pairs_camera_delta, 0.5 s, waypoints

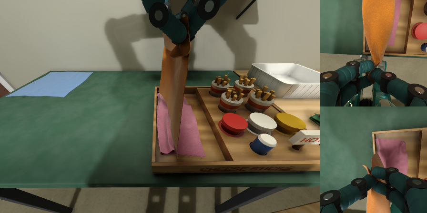R 28 -207 260, -20 75 63, 98 16 13, 0, tips 0 -5 143, 12 5 146, -12 6 145. L 23 -79 109, -1 76 65, 100 0 1, 0, tips 0 4 142, 12 -8 145, -12 -7 144. Base. Head 0 40. Camera 273, 0 -76 -64

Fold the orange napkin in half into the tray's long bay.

R: position x=+3 y=-2 z=+2 rotation rx=+0.0 ry=+1.1 rz=+1.0 thumb thumb_x=+0 thumb_y=+12 thumb_z=-6 index index_x=+0 index_y=-10 index_z=-4 middle middle_x=+0 middle_y=-11 middle_z=-5 | L: position x=-6 y=-2 z=+4 rotation rx=+0.0 ry=+1.2 rz=+1.0 thumb thumb_x=+0 thumb_y=-10 thumb_z=-5 index index_x=+0 index_y=+9 index_z=-4 middle middle_x=+0 middle_y=+8 middle_z=-3 | base forward=+0 left=+0 turn_left=+0.0 | head pan=-0.1 tilt=+0.0
